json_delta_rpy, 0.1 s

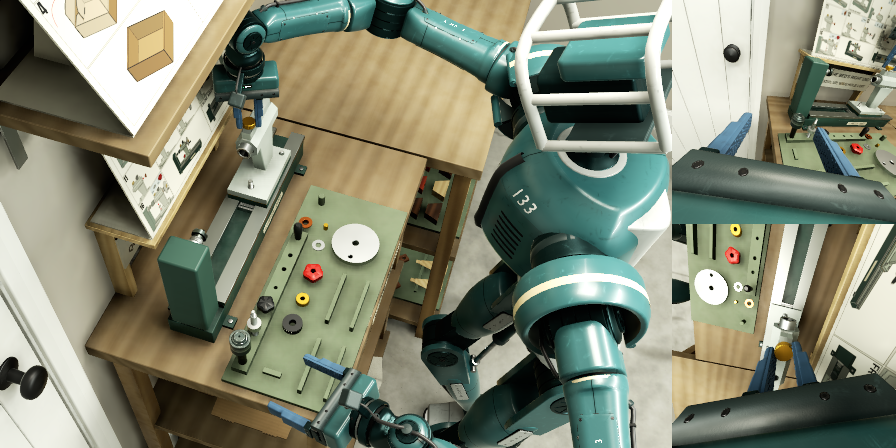R 560 -229 269, 0 0 -100, 98 18 0, 23. L 445 257 196, 83 -49 -26, -51 -86 -1, 86. Base. Camera 406 776 1324, -1 -59 -80, -100 -3 4

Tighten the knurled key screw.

{"right": {"rotation": {"roll": 0.0, "pitch": 0.0, "yaw": -12.1}, "grip": 0.14}}
